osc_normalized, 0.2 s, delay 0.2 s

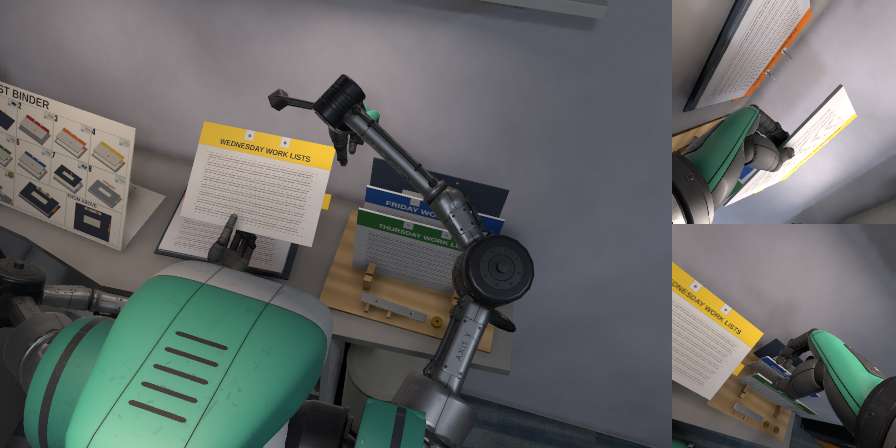R 551 -25 1262, -2 -7 -100, 100 1 -2, 18, tips 15 30 125, 23 63 125, 7 63 125, -10 40 66, -21 39 60. L 510 190 1045, 70 -15 70, -71 -4 70, 0, tips 16 -38 124, 22 -53 126, 4 -50 124, -13 -47 121, -27 -49 109. Base. Camera -248 -171 2050, 62 12 -77, 25 -97 5

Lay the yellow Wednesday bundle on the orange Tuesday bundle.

[0.147, 0.113, -0.245, 0.043, -0.050, 0.098, 0.63, 0.000, 0.000, 0.000, 0.000, 0.000, 0.000, 0.000, 0.000, 0.000, 0.000, 0.000, 0.000, 0.000, 0.000, 0.000, 0.032, 0.129, -0.157, 0.017, 0.304, 0.011, 1.00, 0.000, 0.000, 0.000, 0.000, 0.000, 0.000, 0.000, 0.000, 0.000, 0.000, 0.000, 0.000, 0.000, 0.000, 0.000, 0.000, 0.000, 0.000]
